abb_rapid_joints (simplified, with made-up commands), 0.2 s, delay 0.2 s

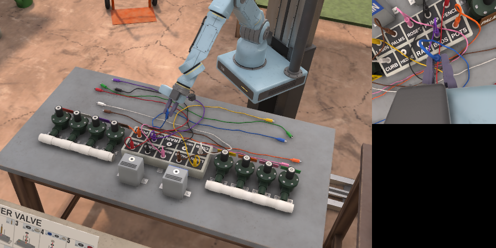R joints -27 37 -5 102 -28 1 25, 652 243 145, 61 20 -77, 41 -91 8, 13. Torso joints 522. Base. Camera 1264 1303 1268, -39 -60 -69, -86 52 3
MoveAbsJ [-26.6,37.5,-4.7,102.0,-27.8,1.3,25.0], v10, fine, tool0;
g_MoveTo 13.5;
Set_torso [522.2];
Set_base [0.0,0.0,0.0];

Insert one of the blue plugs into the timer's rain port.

MoveAbsJ [-35.0,46.7,-11.1,92.9,-20.9,-1.5,31.2], v200, fine, tool0;
g_MoveTo 0.0;
Set_base [-0.1,0.1,0.0];
